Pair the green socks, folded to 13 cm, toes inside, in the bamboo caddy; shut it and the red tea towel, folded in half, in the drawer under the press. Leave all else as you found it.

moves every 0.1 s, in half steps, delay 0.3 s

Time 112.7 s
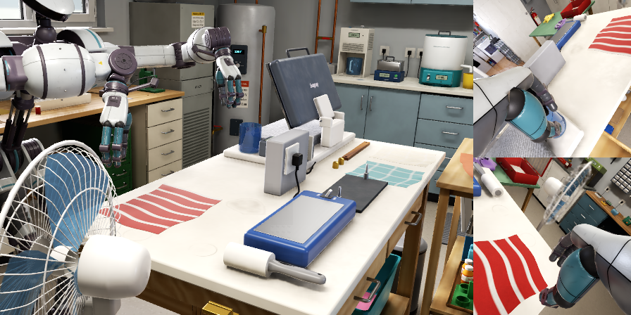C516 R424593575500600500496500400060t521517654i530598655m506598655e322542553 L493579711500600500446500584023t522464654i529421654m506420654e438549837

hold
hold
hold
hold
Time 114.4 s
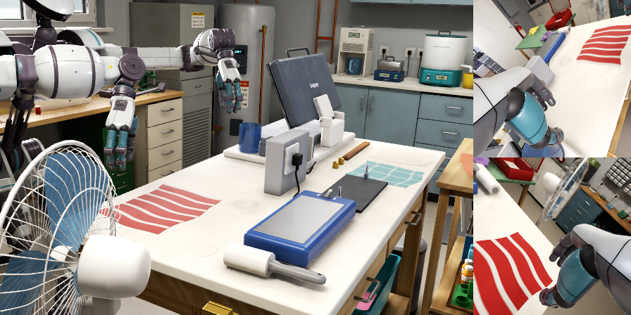C516 R428596579501600499487499401060t521517654i530598655m506598655e329538555 L493579689500600500463500593052t522478653i529405655m506405654e452551820

R522526526498518500500e549474526 L494526380498530500500e539520391
R524524526498516498500e548472528 L494528380498528500500e534516386
R522524526500516498500e546472529 L494532380500528500500e528518383
R523520524500516498500e544472529 L494530382498530500500e523516378
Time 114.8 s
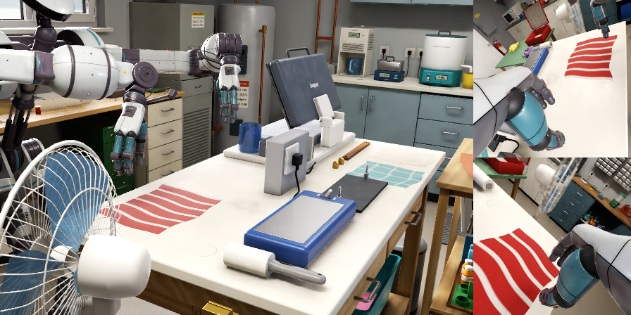C516 R432601584502600499477499403060t521517654i530598655m506598655e339532560 L493582667500600500482500598060t521483653i529402654m506402654e464554797

R519520521500514498500e544474531 L492530381498530500500
R517516519500512498500e535478526 L492530381498528498500
R514514516500510500500e527486520 L492532381498528498500
R508512511500508500500e524490518 L492530381498528498500
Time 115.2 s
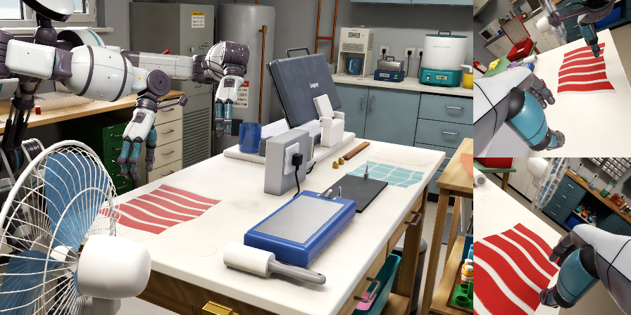C516 R437606589503600498465499407060t521517654i530598655m506598655e349526566 L492588641499600501504499600061t521483653i529402654m506402654e470557771

R507510509500506500500e516486515 L490534383500528500500
L483532388500528500500
L472538394500528500500
L462538403500526500500
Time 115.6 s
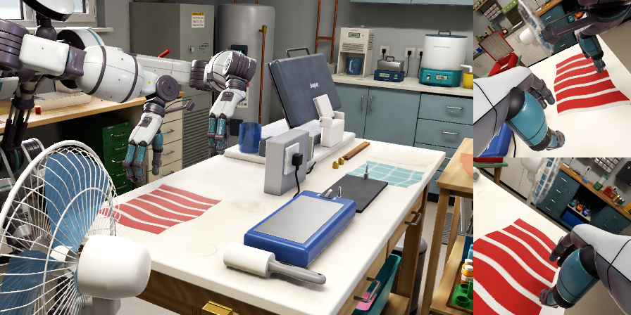C516 R440611593503600497456499410060t521517654i530598655m506598655e355523571 L490595613499600500528500596061t521483653i529402654m506402654e471560743

L457540410500526502500
L454542418500524502500e455510398
L452540428500522502500e457496410
L462530444500516500500e464490430
